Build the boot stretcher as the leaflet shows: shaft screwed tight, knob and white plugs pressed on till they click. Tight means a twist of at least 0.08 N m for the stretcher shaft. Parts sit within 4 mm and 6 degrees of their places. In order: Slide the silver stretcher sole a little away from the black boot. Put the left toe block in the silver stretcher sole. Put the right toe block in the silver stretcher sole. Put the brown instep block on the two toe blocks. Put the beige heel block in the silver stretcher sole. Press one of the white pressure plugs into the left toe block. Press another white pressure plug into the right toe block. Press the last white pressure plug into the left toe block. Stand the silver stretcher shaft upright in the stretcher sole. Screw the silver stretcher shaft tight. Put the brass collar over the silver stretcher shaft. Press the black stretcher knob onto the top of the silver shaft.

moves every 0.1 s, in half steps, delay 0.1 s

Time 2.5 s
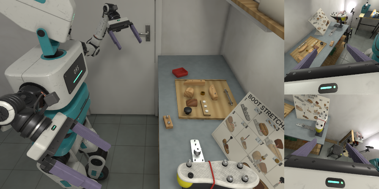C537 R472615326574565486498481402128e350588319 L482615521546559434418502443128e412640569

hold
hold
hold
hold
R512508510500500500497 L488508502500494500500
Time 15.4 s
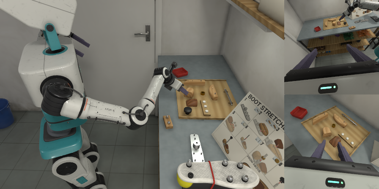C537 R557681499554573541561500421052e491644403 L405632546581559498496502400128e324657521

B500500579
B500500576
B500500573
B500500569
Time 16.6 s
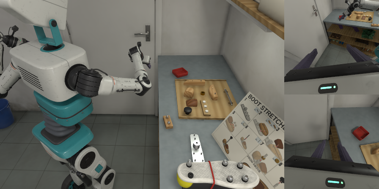C537 R503681576525573563593500464052e495644460 L349632539570559540548502412128e292657476

B506500501
B515500500
B526500500
B536500500
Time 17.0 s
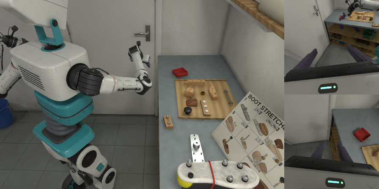C537 R503680579524573564594500465052e497645463 L349632541570559540549502413128e293657477

B544500500
B551500499
R501502502 B557500499
B562500499
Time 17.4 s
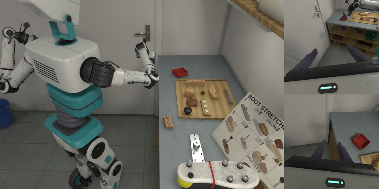C537 R514681593524573564594500465052e508645477 L361632555570559540549502413128e304657492

B566500500
L500500500 B568500500
B568500499
B566500499
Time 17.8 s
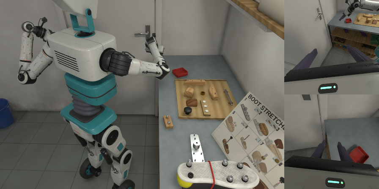C537 R532681616524573564593500464052e525645500 L378632578570559540548502413128e321657515

B563500499
B559500500
B553500500
B546500499
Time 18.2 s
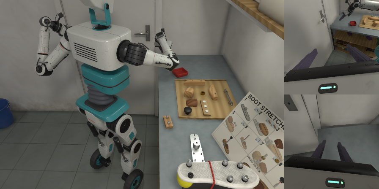C537 R549681638524573563593500464052e542645522 L395632601570559540548502412128e338657537

B538500499
B529500500
B520500500
B510500500
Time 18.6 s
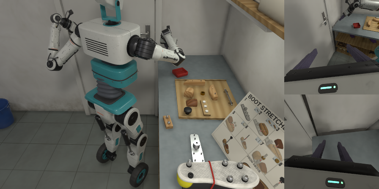C537 R560681652524573563593500464052e553644535 L406632615570559540548502412128e348657551

B502500496
B499500486
B499500473
R504502499 L503500501 B500500460
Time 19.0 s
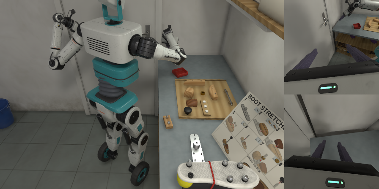C537 R563681651526573563593500462052e554645535 L408632617571559538547502412128e351657555

B501500450
L502500499 B501500441
R502500499 B500500433
B500500428
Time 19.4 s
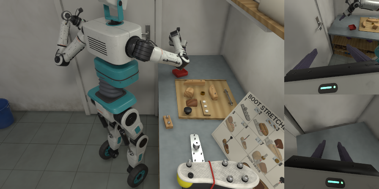C537 R582681633534573559586500450052e556645520 L424632622576559528533502406128e357657568

B500500425
B500500424
B500500426
R499500498 L500500500 B500500430
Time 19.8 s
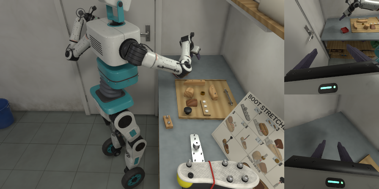C537 R605681600547573550573500432052e554645495 L448632625580559510511502401128e371657588

R500500500500502500500 B500500435
B500500443
B500500453
R499500503 B500500465
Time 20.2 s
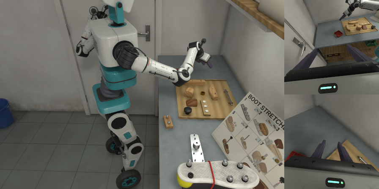C537 R618681568556573539557500418052e548645475 L469632623580559494491502400128e386657602

L498500501 B500500477
R499500503 B500500489
R499500503500498500500 L498500501
L498500501
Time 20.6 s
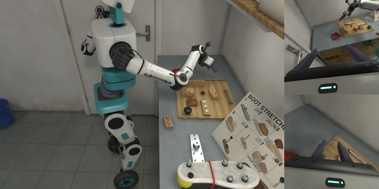C537 R621681555559573535551500414052e544645468 L477632621580559488484502401128e393657606

hold
hold
R497502492498494501500
R497504484496488501504
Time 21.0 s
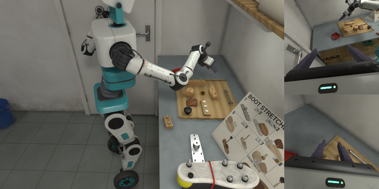C537 R621681556558573535552500414052e544645468 L477632621580559488484502401128e393657606

R494508472495480504500
R492510465495474504500
R492510458493470505500
R491512457491466505500
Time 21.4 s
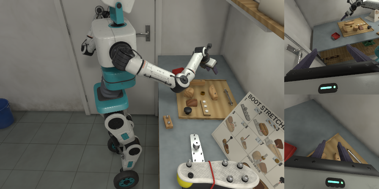C537 R620682550552575540563498422055e544644461 L477632621580559488484502401128e393657606

R488512455491466505500
R488512453492466507500
R490510453492466507500
R492510454491466505500
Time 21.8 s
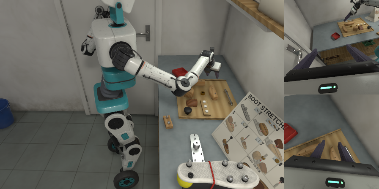C537 R618685540538580547580497441056e545642451 L477632621580559488484502401128e393657606

R490512453491466505500
R489512451491466505504
R489512451491466505500
R490512453491466505500
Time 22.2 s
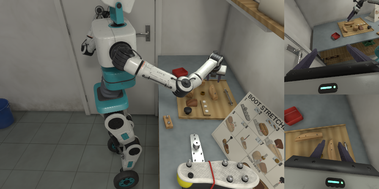C537 R615687530522584549593497463056e545639446 L477632621580559488484502401128e393657606

R488510455493468505500
R490510459493472505500
R492508467495478504500
R494504479497486503500
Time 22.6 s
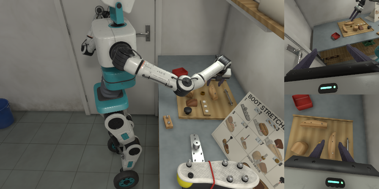C537 R613690520508587548599499486060e546637445 L477632621580559488484502401128e393657606

R499502490498494501500
R499502496498498501503
hold
hold
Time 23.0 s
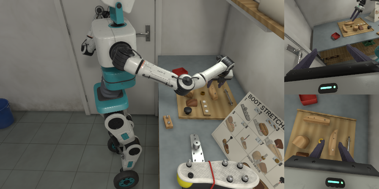C537 R613690517503588547600500493060e547636445 L477632621580559488484502401128e393657606

R501500502
R501500502500500500495
hold
hold
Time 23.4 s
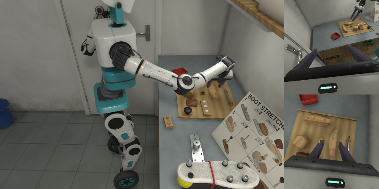C537 R613690517503588547600500493063e547636446 L477632621580559488484502401128e393657606

R500500500500500500505
R500502500
R503514503
R506530506499502498500
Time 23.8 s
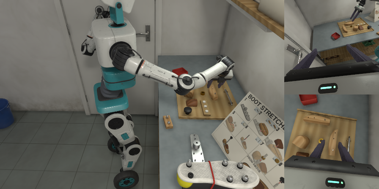C537 R613691517503588547600500493058e547636446 L477632621580559488484502401128e393657606

R506540506
R505542507
R504540505500502500500
R501536504
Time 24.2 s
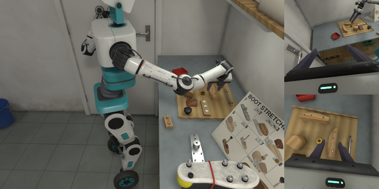C537 R614698519504588547600500492058e546638449 L477632621580559488484502401128e393657606

R501534502
R501528504
R501516502
hold
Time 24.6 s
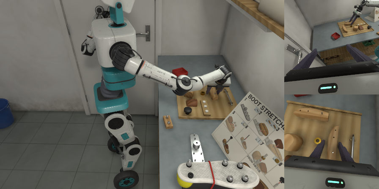C537 R614706519504588547600500492058e546640451 L477632621580559488484502401128e393657606

R500500500
R500500500500500500460
R500500500500500500460
R500500500500500500460
hold
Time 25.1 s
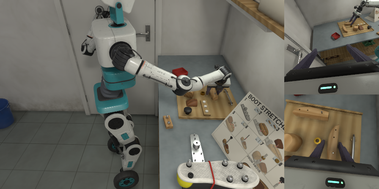C537 R614706519504588547600500492058e546640451 L477632621580559488484502401128e393657606

hold
R500498500500500500460
hold
hold
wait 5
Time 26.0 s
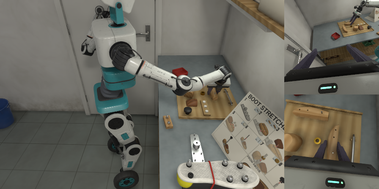C537 R614706519504588547600500492041e546640451 L477632621580559488484502401128e393657606

R501498502
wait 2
R500498500
hold
R500496500
R500482500
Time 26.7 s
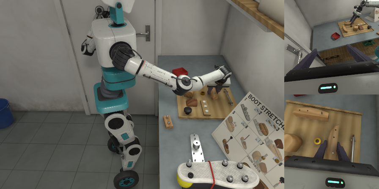C537 R614706520504588547600500492041e546640452 L477632621580559488484502401128e393657606

R497466499500502500500
R491466499500512500500
R484478502500524500500
R477486502500532500500
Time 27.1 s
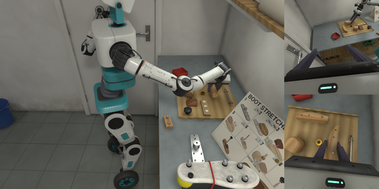C537 R613700520508588546599499485041e546639448 L477632621580559488484502401128e393657606

R475486502501534502500
R473488501501536502500
R475488501501538502500e481516471
R475486501502538499500
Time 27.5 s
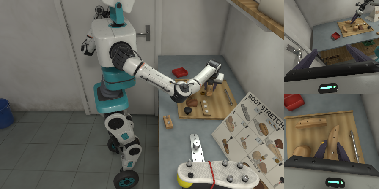C537 R607697520519589542591499460041e542641439 L477632621580559488484502401128e393657606

R474486499500536500500
R473488497500536500500
R474490492501538502500
R475492490501538502500
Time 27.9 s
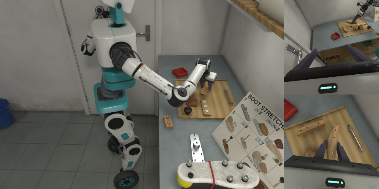C537 R602694519531588536577499436041e539644434 L477632621580559488484502401128e393657606

R476492485501536502500
R476492481500536500500
R476492475500538500500
R473494465500538500500
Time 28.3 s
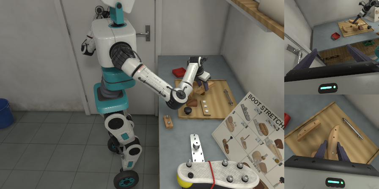C537 R597693516539588526556500417041e537646432 L477632621580559488484502401128e393657606

R471492453500538500500
R470494441499538503500
R471496432499536503500
R472500427500536500500
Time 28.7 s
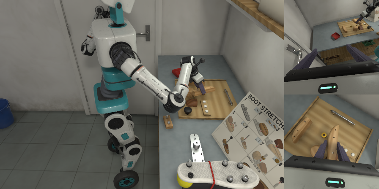C537 R590691504545588514530500405041e533647428 L477632621580559488484502401128e393657606

R475500424500538500500
R474500422498538501500
R474500422498536501500
R472500423500536500500
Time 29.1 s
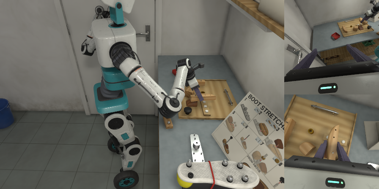C537 R585691488547588501502500400041e528647419 L477632621580559488484502401128e393657606

R472500421500538500500
R472500421498538501500
R472500423498536501500
R472500423500536500500
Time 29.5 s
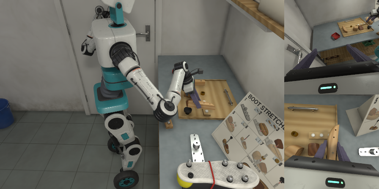C537 R579691471545588488474500403041e521645411 L477632621580559488484502401128e393657606

R470500422500538500500
R470500422499538503500
R471500423499538503500
R471500423500538500500
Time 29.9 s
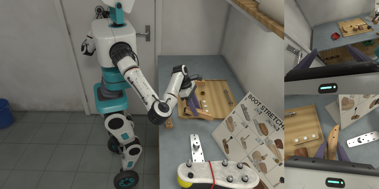C537 R573691453540589476448500414041e515640403 L477632621580559488484502401128e393657606

R470500422500536500500
R470498422498536501500
R469498424498538501500
R469500424498538501500
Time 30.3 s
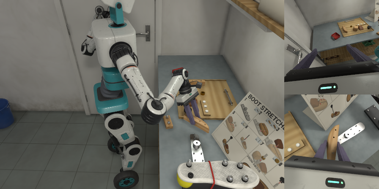C537 R566691437532588466427500432041e508631395 L477632621580559488484502401128e393657606

R469500424500538500500
R468500422500538500500
R469498424500536500500
R467498425499536503500
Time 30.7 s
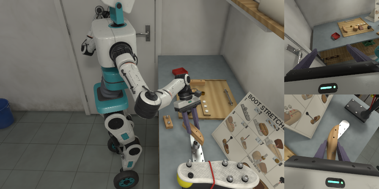C537 R559691420521588458410500456041e502617390 L477632621580559488484502401128e393657606

R467498427499538503500
R470500428500538500500
R473500429500536500500
R479500435500536500500
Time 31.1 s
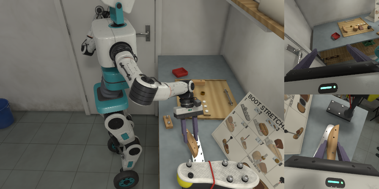C537 R553691404508588454402500483041e499601388 L477632621580559488484502401128e393657606

R490502442498536501500
R514508444498528501500
R537516449500518500500
R564520465
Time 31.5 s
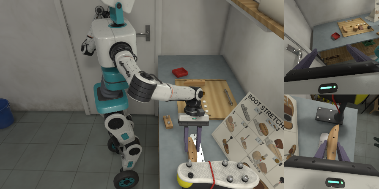C537 R553693391496589454400499506041e498597388 L477632621580559488484502401128e393657606

R575522484
R562520495
R542516498
R523514498
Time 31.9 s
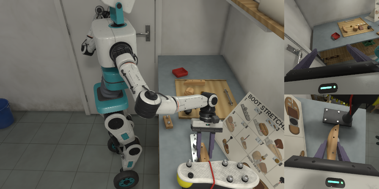C537 R566698387495589454400499508041e502617389 L477632621580559488484502401128e393657606

R511516500
R504512501
hold
hold
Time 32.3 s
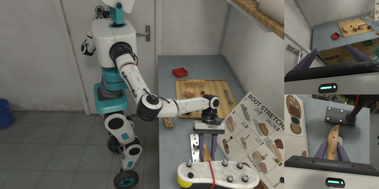C537 R569700387496589454400500508041e504622391 L477632621580559488484502401128e393657606

hold
R498500501500502500500
R494502502504502499500
R494506500504502501500
R496506499504502501500
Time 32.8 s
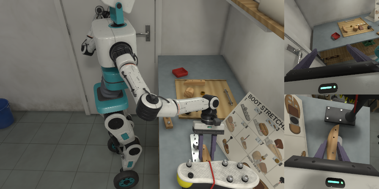C537 R568701387496589455400500508041e503621391 L477632621580559488484502401128e393657606

R496508501
R498508501
R498510501
R500510500
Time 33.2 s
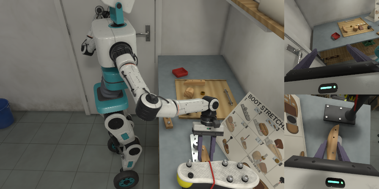C537 R567703387495590457400499509041e503621390 L477632621580559488484502401128e393657606

R500510500
R503510501
R501508502
R501508502
